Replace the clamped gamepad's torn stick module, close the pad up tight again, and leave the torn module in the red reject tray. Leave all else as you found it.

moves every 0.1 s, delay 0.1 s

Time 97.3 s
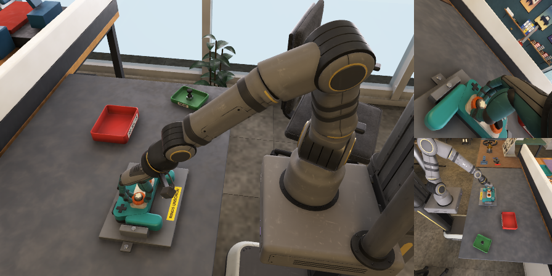C544 R463659355501600500400501505025t514520604i520557605m505559605e552565360

R500499502500474500500
R499499501500474500500
R499499501499474500500
R499499501498474500500
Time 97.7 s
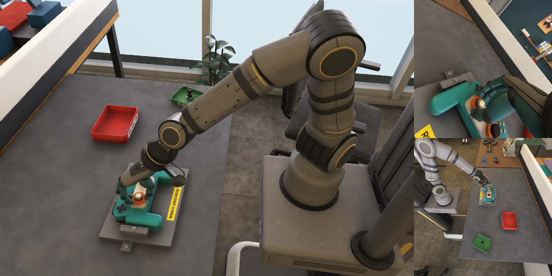C544 R464659355501600501403501477025t514521604i521558605m505559605e551565363

R499499501498474500500t499518494i498490497
R499500501498464500500e481508492
R499500501499447500500e466517481
R498500502499432500500e451530469
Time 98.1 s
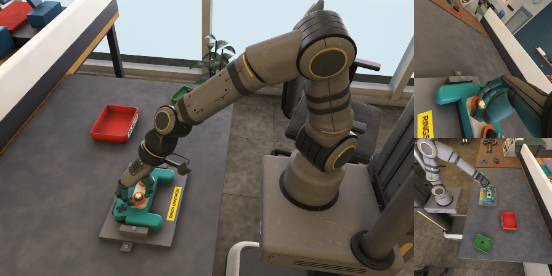C544 R464659355501600501415501448025t513521604i520557605m505559605e546567362

R498499502499421500500e439544462
R498499503499417500500e435558460
R498499502499415500500e437566466
R499500502499420499500
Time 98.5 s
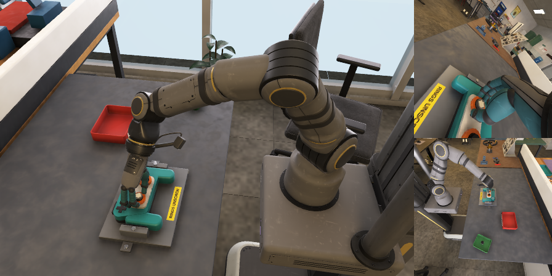C544 R464659356499600502477501403025t514521604i520557605m505559605e528580350

R499500501499428498500t497518495i499491498
R499501501499446498500t498508498i499495499m500496498
R499501501498467498500t500499500i500499500m500499500
Rt500499500i500501500m500501500
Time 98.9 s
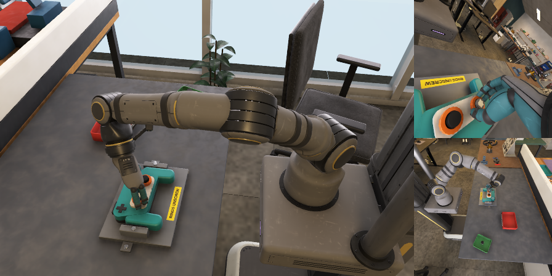C544 R464658356499600501547502412026t514521604i520558605m505560605e518592349

R499500500499494499500t500498500i500501500m500501500
Rt499498500i500502500m500502500
Rt499497500i500503500m500503500
Rt499495500i499505500m500504500
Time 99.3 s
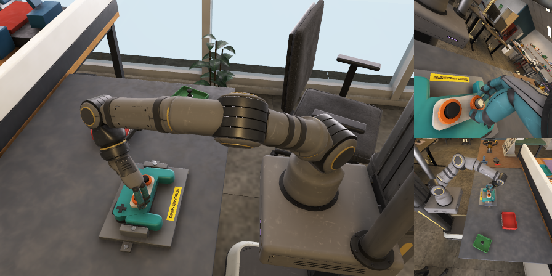C544 R463659356500600500555500416031t515518604i521561606m505562606e517593349

Ri499503500
Rt499498501
hold
R500499501500510500500t499500500
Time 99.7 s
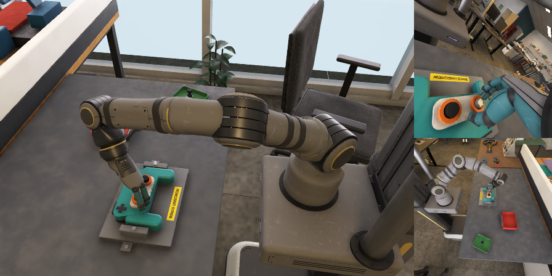C544 R463659356500600500555500416039t513514605i520564606m505565606e517594349

R499499501500526500500
R499499501500546500500
R500499500500563500500
R500499500500575500500
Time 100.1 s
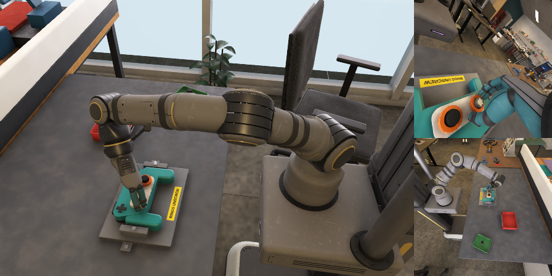C544 R463659356500600501520501402039t513514604i520564606m505565606e522589348

R501499501500581500500
R501499501499584500500
R502499502499584500500e559474472
R502500502499585500500
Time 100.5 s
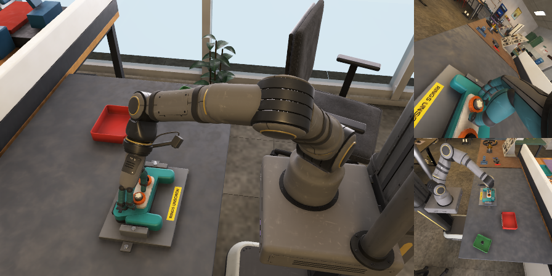C544 R463658355501600501439501421039t513514604i520564606m505565606e537579341

R502500502500585500500
R501500501500582501500e552520446
R500498501501578502500
R498497500501574503500
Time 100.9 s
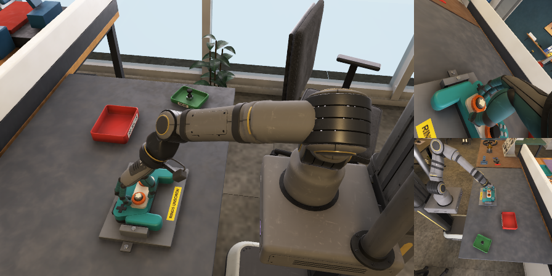C544 R464659356503600499400503496039t513514604i520564605m505565606e552581327

R497497499502572503500
R497497499502573502500
R498499499502577501500e489569471
R499500501502581500500e473539492
